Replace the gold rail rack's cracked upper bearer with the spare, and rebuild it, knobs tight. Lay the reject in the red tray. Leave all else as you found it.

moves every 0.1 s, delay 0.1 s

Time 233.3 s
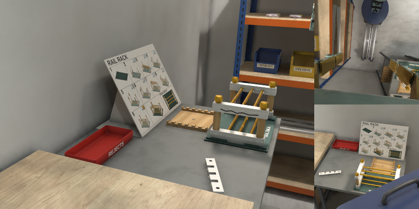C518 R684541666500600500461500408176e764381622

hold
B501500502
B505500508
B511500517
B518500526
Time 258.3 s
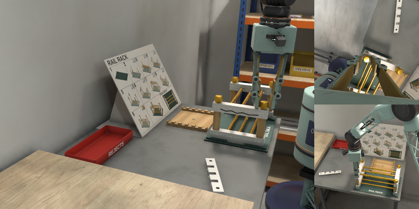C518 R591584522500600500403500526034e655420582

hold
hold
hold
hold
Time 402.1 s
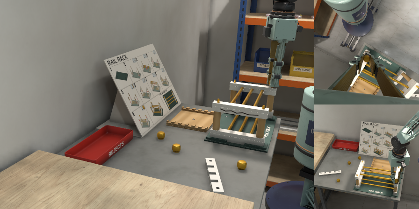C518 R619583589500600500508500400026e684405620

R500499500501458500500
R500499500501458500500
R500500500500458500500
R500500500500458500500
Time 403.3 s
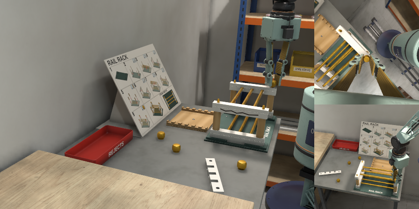C518 R619583588500600500590500543026e684405620

R500499501500458500500
R500499500500458500500
R500500500500458500500
R500500500500458500500
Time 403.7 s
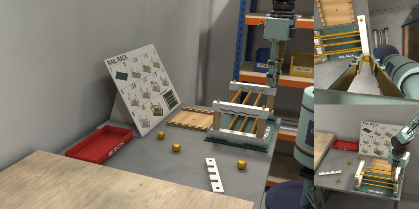C518 R619583589500600500549500587026e684405620

R499499500500463500510
R500499500500478500500
R500500500500492500500
hold
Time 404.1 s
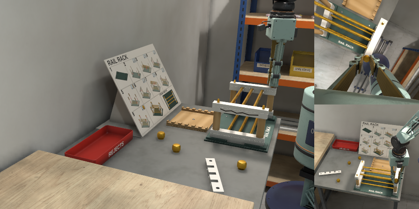C518 R619583588500600500508500600034e684405620

hold
hold
hold
hold
R500500500500517500500
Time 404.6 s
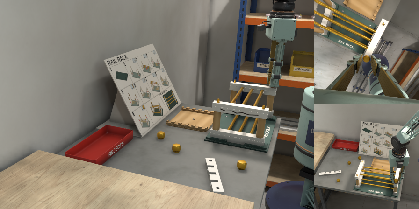C518 R619583589500600500508500600037e684405620

R500500500500534500500
R500500500500542500500
R500500500500542500500
R500500500500542500500
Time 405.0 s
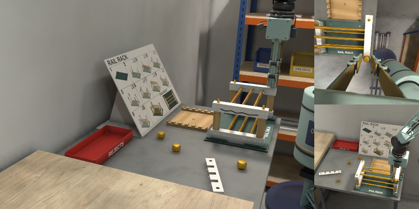C518 R619583589500600500559500581037e684405620

R500500500500542500500
R500500500500542500500
R500500500500542500500
R500500500500542500500
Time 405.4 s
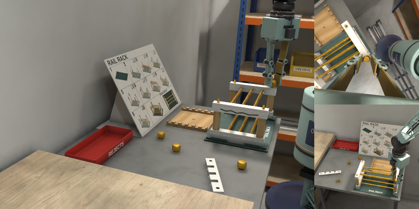C518 R619583589500600500592500539037e684405620

R500500500500542500500
R500500500500542500500
R500500500500542500500
R500500500500542500500
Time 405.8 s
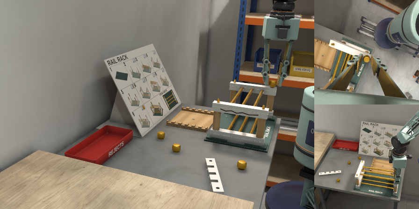C518 R619583589500600500596500471037e684405620

R500500500500542500500
R500500500500542500500
R500500500500542500500
R500500500500542500500
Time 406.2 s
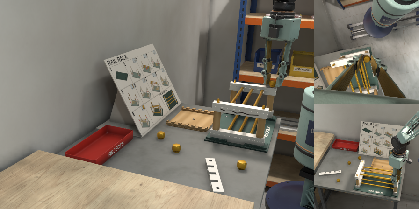C518 R619583589500600500561500421037e684405620

R500500500500542500500
R500500500500541500500
R500500500500541500500
R500500500500542500500
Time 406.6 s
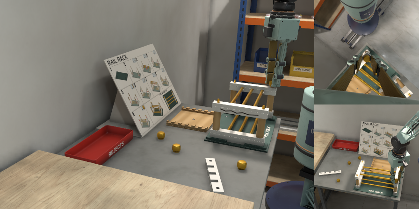C518 R619583589500600500505500400037e684405620

R500500500500542500500
R500500500500542500500
R500500500500542500500
R500500500500542500500
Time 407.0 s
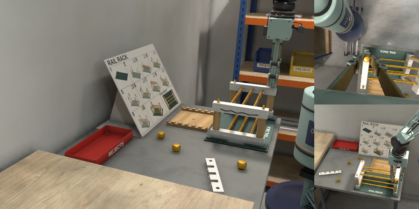C518 R619583589500600500452500412037e684405620

R500500500500541500500
R500500500499542500500
R500500500499542500500
R500500500500542500500
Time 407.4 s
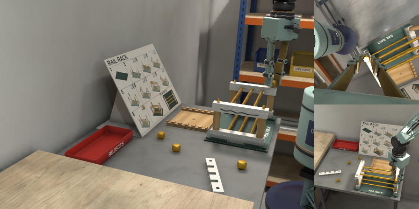C518 R619583589500600500407500463037e684405620

R500500500500542500500
R500500500500542500500
R500500500500541500500
R500500499500541500500
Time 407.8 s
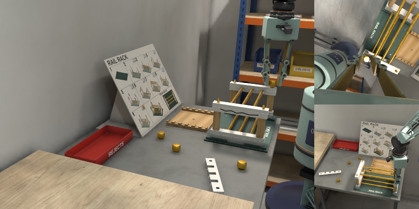C518 R619583589500600500403500523037e684405620

R500500500500537500478
R500500500500523500500
R500500500
R500500500500501500500
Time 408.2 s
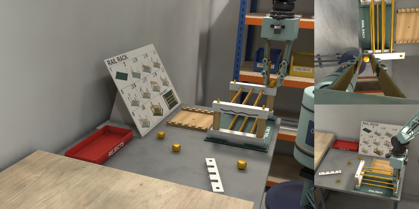C518 R619583588500600500417500556027e684405620

hold
hold
hold
hold
R500499500500483500500
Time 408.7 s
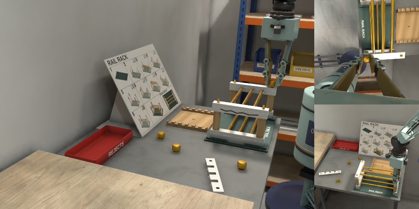C518 R619583588500600500417500556026e684405620

R500499500500466500500
R500500500500458500500
R500500500500457500500
R500499500500457500500
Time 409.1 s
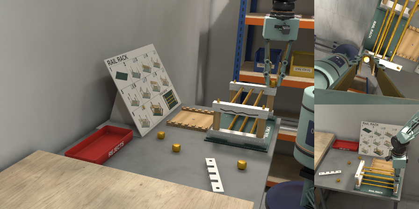C518 R619583588500600500400500504026e684405620

R500499500500458500500
R500499500500459500500
R500500500500458500500
R500500500500458500500
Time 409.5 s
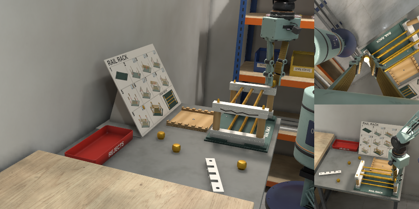C518 R619583588500600500416500446026e684405620

R500499500500458500500
R500499501500458500500
R500499500500458500500
R500500500500458500500
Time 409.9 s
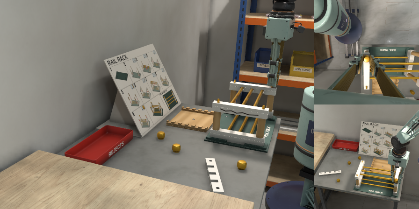C518 R619583589500600500463500407026e684405620

R500500500500458500500
R500499500500458500500
R500499500500458500500
R500499500500458500500
